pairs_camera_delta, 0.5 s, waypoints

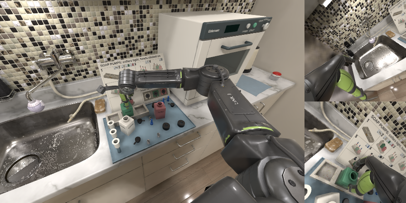R -141 9 647, 1 75 66, -37 -61 70, 48, tips 15 15 124, 24 78 125, 7 78 125, -10 40 62, -22 39 57. L -532 89 103, 0 75 66, 47 58 -67, 96, tips 15 12 123, 21 -106 124, 4 -106 125, -13 -107 122, -28 -104 102. Base. Head -28 41. Camera 1403, 0 -75 -66

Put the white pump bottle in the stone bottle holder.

R: position x=+6 y=+14 z=-51 rotation rx=-0.4 ry=-9.0 rz=-7.3 grip=+2 thumb thumb_x=+0 thumb_y=-1 thumb_z=+0 index index_x=+0 index_y=+1 index_z=+0 middle middle_x=+0 middle_y=+1 middle_z=-1 ring ring_x=+0 ring_y=+0 ring_z=+4 little little_x=+0 little_y=+0 little_z=+2 | L: position x=+0 y=+0 z=+0 rotation rx=+0.0 ry=+0.0 rz=+0.1 | base forward=+0 left=+0 turn_left=+0.0
